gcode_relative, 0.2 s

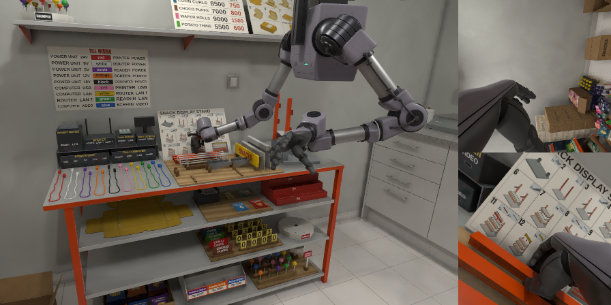R 498 -473 45, 3 -10 -99, 26 -96 10, 22, tips 15 29 124, 22 66 125, 5 66 125, -11 40 66, -27 38 59. L 235 435 275, 5 86 -51, -98 -6 -21, 96, tips 15 12 123, 26 -105 124, 5 -106 125, -16 -106 122, -40 -102 103. Base. Camera 515 1192 555, -12 -95 -29, -99 12 2

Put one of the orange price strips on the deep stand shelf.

T1 G91 G1 X0.6 Y0.8 Z-1.5 A0.0 B0.0 C0.0 S23.1
